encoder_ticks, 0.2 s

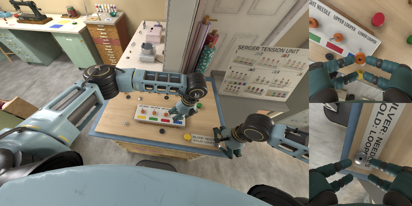R joints 102 89 -130 139 68 -72 34, 290 -298 19, -1 0 -100, 94 33 -1, 31, tips 19 -24 109, 19 24 110, -19 23 109, -19 -23 109. L joints 81 1 -91 90 -99 89 28, 381 -90 84, 1 0 -100, 50 -87 0, 17, tips 19 16 109, 19 -17 109, -19 -11 106, -19 12 106. Torso joints 719. Base. Head 9 56. Camera 123 9 557, 55 9 -83, 15 -99 0
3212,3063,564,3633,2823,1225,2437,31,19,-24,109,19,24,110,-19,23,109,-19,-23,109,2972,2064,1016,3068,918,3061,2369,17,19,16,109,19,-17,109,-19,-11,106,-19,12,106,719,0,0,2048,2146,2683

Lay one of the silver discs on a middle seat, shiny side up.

3193,3049,552,3620,2802,1252,2446,21,19,-19,109,19,18,110,-19,18,110,-19,-18,109,2964,2064,1008,3066,910,3053,2367,2,19,12,107,19,-12,106,-19,-11,106,-19,13,107,719,0,0,2048,2146,2683
